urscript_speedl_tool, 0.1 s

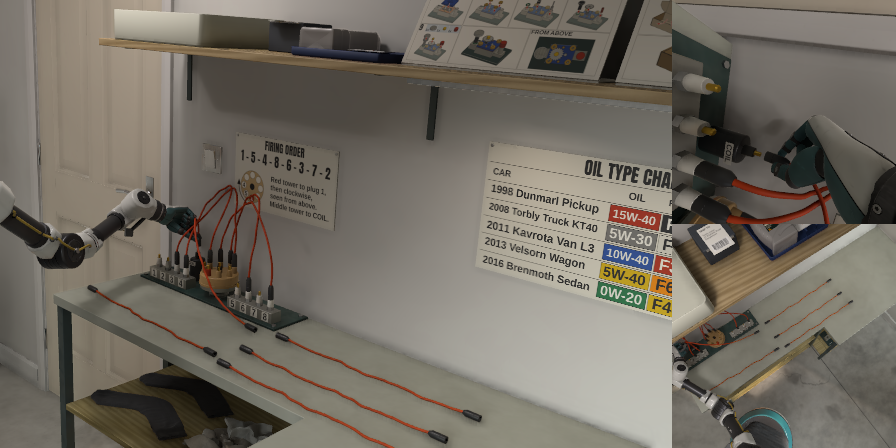R -398 649 2256, 83 55 -7, 9 0 100, 3, tips 17 33 125, 16 58 126, 7 45 62, -11 43 55, -22 42 50. Base. Camera 1595, 2 25 97, 100 -6 0

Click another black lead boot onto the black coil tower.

speedl(in_tool([0.018, 0.009, 0.008, 0.03, 0.02, -0.21]), a=5)
rq_move(255)
set_thumb([0.000, 0.000, 0.000])
set_index([0.000, 0.000, 0.000])
set_middle([0.000, 0.000, 0.000])
set_ring([0.000, 0.000, 0.000])
set_little([0.000, 0.000, 0.000])
set_base([0.000, 0.000, 0.00])
